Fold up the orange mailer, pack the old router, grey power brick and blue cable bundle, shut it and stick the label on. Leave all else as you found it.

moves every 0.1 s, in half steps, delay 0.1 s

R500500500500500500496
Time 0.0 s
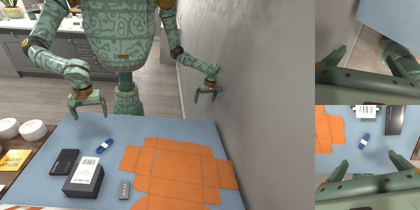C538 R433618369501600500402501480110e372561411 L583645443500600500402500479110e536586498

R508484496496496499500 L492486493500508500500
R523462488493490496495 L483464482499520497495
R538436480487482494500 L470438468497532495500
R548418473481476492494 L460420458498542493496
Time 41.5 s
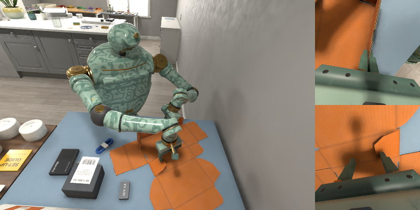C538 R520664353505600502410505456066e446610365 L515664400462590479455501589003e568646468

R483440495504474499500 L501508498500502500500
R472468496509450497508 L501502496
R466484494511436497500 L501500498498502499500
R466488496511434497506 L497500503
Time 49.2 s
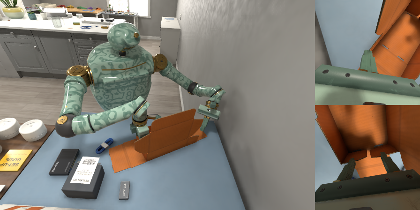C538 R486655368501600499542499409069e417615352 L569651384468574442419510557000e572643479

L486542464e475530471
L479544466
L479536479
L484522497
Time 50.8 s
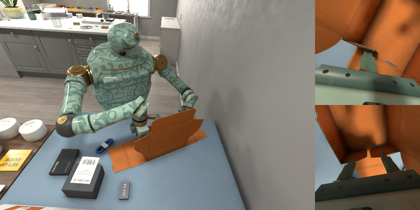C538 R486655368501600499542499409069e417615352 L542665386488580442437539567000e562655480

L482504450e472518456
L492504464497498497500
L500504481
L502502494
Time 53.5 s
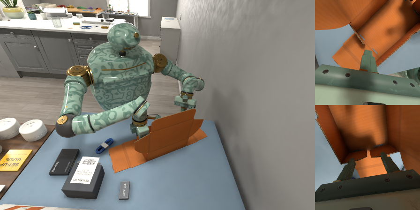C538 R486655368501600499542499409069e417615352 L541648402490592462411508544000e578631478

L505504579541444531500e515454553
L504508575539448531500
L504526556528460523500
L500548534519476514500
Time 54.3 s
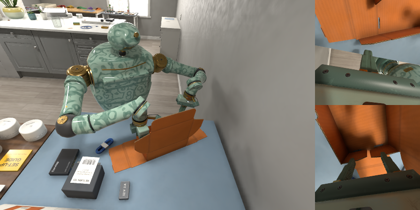C538 R486655368501600499542499409069e417615352 L542660423475596488404474492000e580623495

L520516450493518502500
L519516439487530502500
L508520440484534504500
L498524445484534504500e481546459
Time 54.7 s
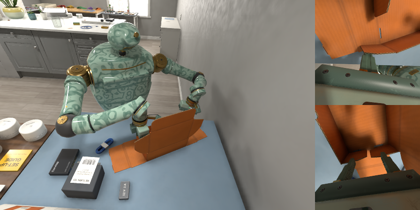C538 R486655368501600499542499409069e417615352 L546664414472595487404472505000e579629489

L485516447484534504500
L474508450482536503500
L459502458484540505500
L445502466485544508500
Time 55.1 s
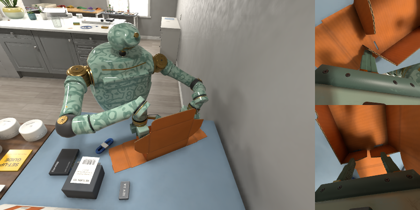C538 R486655368501600499542499409069e417615352 L543667403465592484410472533000e575637480

L434500482486548510500
L434500498488548513500
L446500511488540511500e482526490
L465500512491528510500
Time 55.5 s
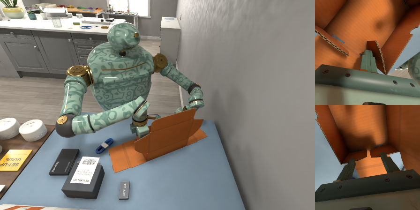C538 R486655368501600499542499409069e417615352 L531667399454588489428471564000e571642472

L482502509494516505500
L496500501
L511490493503492497500
L521478486508480496500
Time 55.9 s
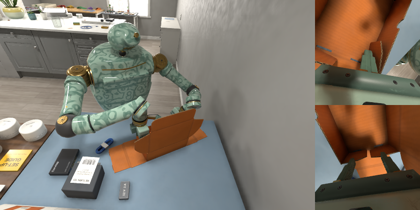C538 R486655368501600499542499409069e417615352 L526667402450586491439472574000e570645472

L525460487508476496500
L526444489508480496500
L528432492506482495500
L530432492506480495510
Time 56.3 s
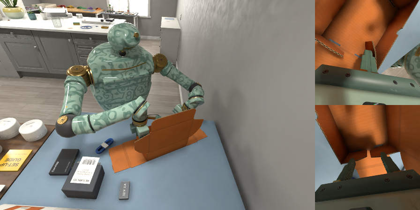C538 R486655368501600499542499409069e417615352 L530659399454588488428471563000e573638470

L537452497509474492500
L547478504514466490522
L556498509516458488500e514476521
L562510511517452486515
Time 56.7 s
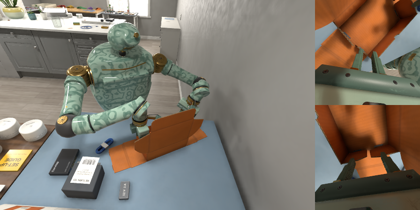C538 R486655368501600499542499409069e417615352 L538649399461591486416472546025e578627471

L565516512517450486500
L567514512517450484515
L565514514519450485500
L565514514519450485515
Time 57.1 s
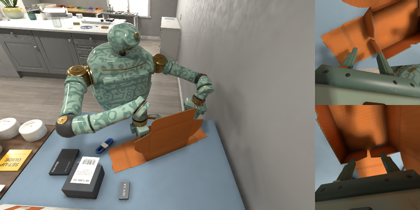C538 R486655368501600499542499409069e417615352 L551651402476596486403477511055e581622476

L566516516519450485500
L562520515517452486510
L557540513514456488500
L547564510514464490500
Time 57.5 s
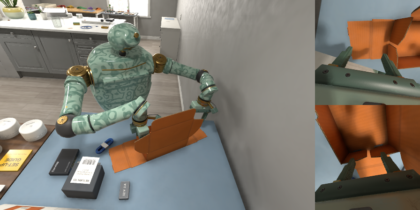C538 R486655368501600499542499409069e417615352 L564654406489599493404488473080e582618478

L527580506509480492500e491536503
L508580500503494497500
L499558497
L501534498
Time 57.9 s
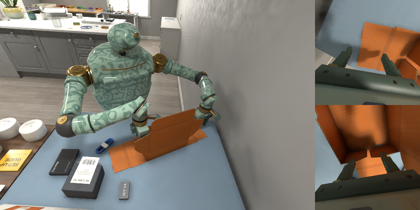C538 R486655368501600499542499409069e417615352 L571669408495600498410495457080e581623480

hold
hold
R499522496 L490504493
R499524496 L481502486
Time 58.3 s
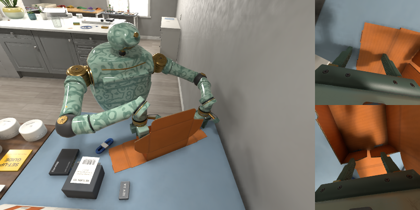C538 R486655368501600499542499409069e417615352 L571673408496600498410496457080e580625480

L476502482499500502500
R501526496 L479502485
L485502489
L490502491
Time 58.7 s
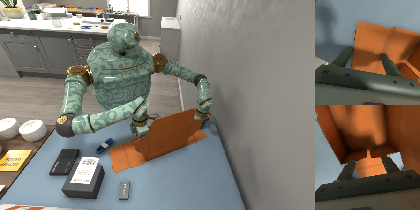C538 R486655368501600499542499409069e417615352 L567673405497600498410496456080e580626477

hold
hold
L494502494
L491500495
L491496495
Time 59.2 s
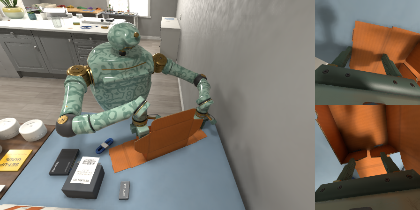C538 R486655368501600499542499409069e417615352 L566673405497600498410497456081e580626476

L492492493
L492488493
L490486493
L490484493
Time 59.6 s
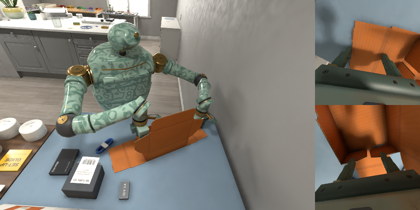C538 R486655368501600499542499409069e417615352 L566671405497600498410497456081e580625476

L488480492
L483472488
L477466487
L470464482
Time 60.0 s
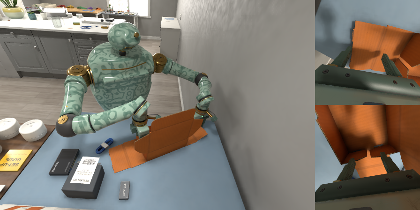C538 R486655368501600499542499409069e417615352 L565666405497600498410497456081e580622475

L463464478
L456468474
L448476471
L443488468
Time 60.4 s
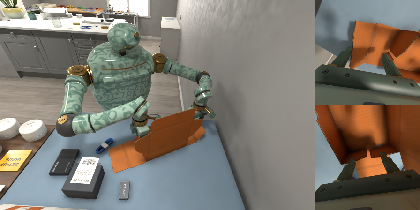C538 R486655369501600499542499409069e417615352 L559657402498600499410498456081e581618470

L441498467
R499526496 L439512467e485520460
L441526467
L447540469
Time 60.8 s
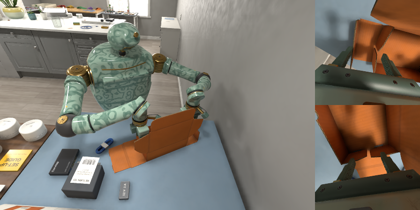C538 R486655369501600499542499409069e417615352 L547655396498600499410498456080e579615461

L456548474
L472550481
L481538488
L488516492
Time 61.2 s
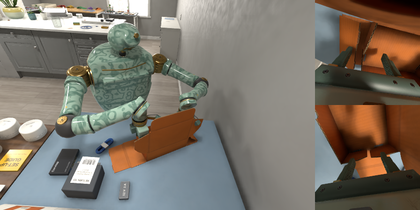C538 R486655368501600499542499409069e417615352 L539663392496600499410496456080e575621455

L497504495
L512482502
L527466508499500502497
L541458515497500501500
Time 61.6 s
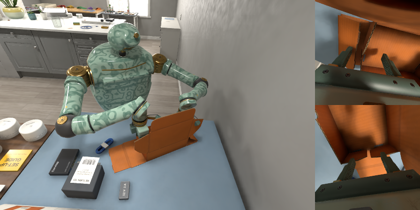C538 R486655368501600499542499409069e417615352 L540661392496600498410495457080e575621455

L556462522498500499500
L573468527496500499491e521486555
L583478530494500498486e518496562
L580486527494500500500
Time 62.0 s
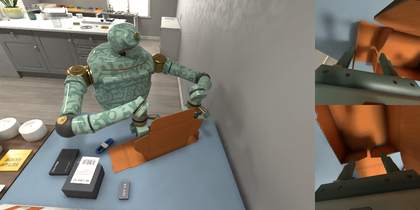C538 R486655368501600499542499409069e417615352 L552653397496600495410494457063e579616464

L565494520494500498500
L541516510
L521540500498498499476
L502558492
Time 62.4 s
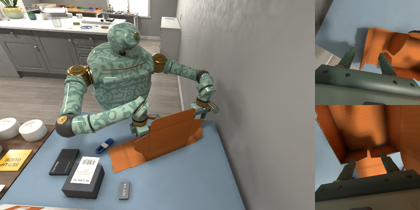C538 R486655368501600499542499409069e417615352 L564654401497600491410493457048e581617474

L491564487500500500485
L485556487
L486544490
L492524493
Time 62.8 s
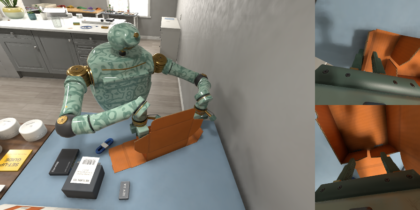C538 R486655368501600499542499409069e417615352 L562666400496600491410493457024e580623474

L497510495
hold
L501502496500500500476
hold
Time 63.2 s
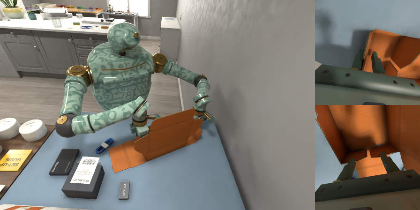C538 R486655368501600499542499409069e417615352 L561668399497599490410493457024e579625473

L501502498
hold
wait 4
L501484498504500495500
L497466495505500489500
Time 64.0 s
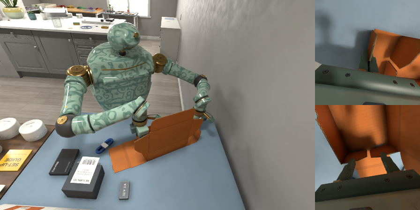C538 R486655368501600499542499409069e417615352 L561668399496599490410492456002e579625473

L488452490507502485500
L479446485507502485500
L467446479507502485500
L459452477504502487500
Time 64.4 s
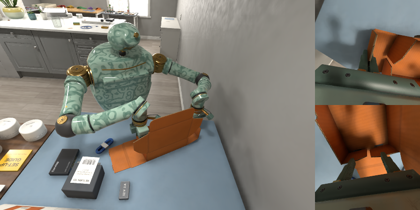C538 R486655368501600500542499409070e417615352 L559658398506600496410504456002e580618466

L457462476503502490500e486468450
L464474481502502492540e487478460
L477488487499502496540
L490498491498502499540
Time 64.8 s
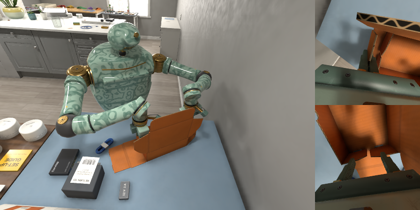C538 R487655369501600500542499409069e417615352 L551650394515599501411514457007e577610456

L499502496497500501512
L501502498499500502500
hold
L501502496499500502515
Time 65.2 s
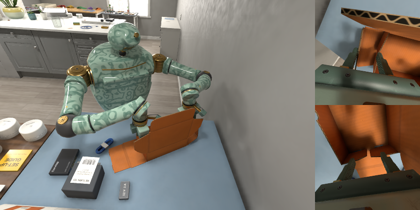C538 R487655369501600500542499409069e417615352 L550650394516599500411514457050e577610455

L509504497491500514500
L519506500481500528521
L529512503472500542500
L531518501466500550507
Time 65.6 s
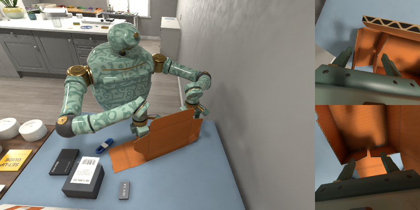C538 R487655368502600500542499409069e417615352 L552650394506600493410502456086e579614460

L525536499466498555500
L515552498471498552500e492570581
L503554497478500544500
L492544493483500535500
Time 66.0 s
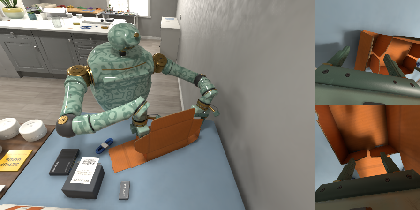C538 R487655369502600500542499409069e417615352 L557657394470591471418460460093e579627479

L475524486489500522500
L462508480491500514503
L463484476495500511500
L470464474494500513500
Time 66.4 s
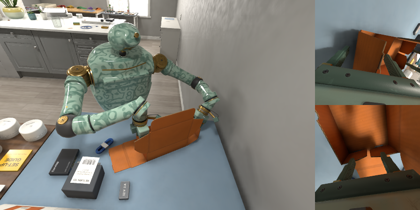C538 R487655369501600500542499409069e417615352 L553662392454580462427442465096e577635483

L474452477493500515500
L469452478493500517500
L464456474492500519500
L462464474492500519500
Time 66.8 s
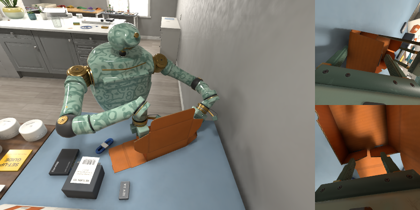C538 R487655369501600500542499409069e417615352 L546653388446573458433433468097e577634480

L463476476493500517500
L469488480494500513500
L485502487496500507500
L501514496497500503483
